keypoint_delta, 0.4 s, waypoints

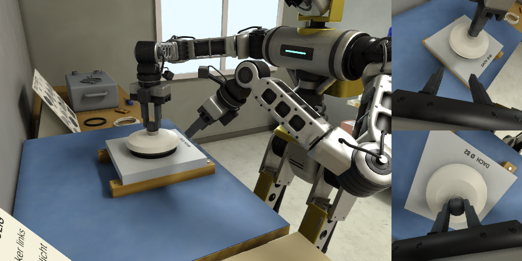R -129 313 829, 1 100 0, 93 -1 -38, 29. L 5 280 708, -57 74 34, 52 0 86, 54. Base. Camera 457, 0 37 93, 100 -1 0

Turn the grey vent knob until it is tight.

R500501501518499517478499480 L500500499 B500500500
